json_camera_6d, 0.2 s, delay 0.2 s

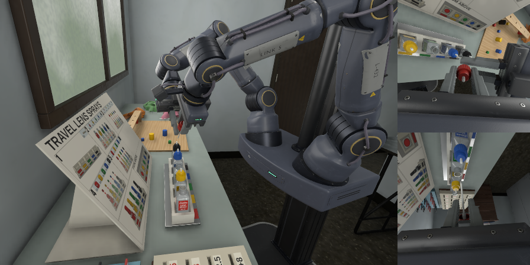R -55 -7 596, 22 93 -29, 92 -10 38, 16. L -45 -20 567, -27 54 80, -27 -84 47, 26. Base. Camera 410, 6 -93 -37
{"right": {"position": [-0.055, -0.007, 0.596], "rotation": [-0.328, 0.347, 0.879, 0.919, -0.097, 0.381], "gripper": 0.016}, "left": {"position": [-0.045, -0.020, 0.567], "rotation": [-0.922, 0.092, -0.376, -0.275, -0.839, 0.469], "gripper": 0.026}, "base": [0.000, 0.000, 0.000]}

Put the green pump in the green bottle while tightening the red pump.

{"right": {"position": [-0.086, -0.066, 0.658], "rotation": [-0.356, 0.228, 0.906, 0.919, -0.090, 0.384], "gripper": 0.016}, "left": {"position": [-0.044, -0.020, 0.564], "rotation": [-0.909, 0.126, -0.396, -0.317, -0.828, 0.463], "gripper": 0.016}, "base": [0.000, 0.000, 0.000]}
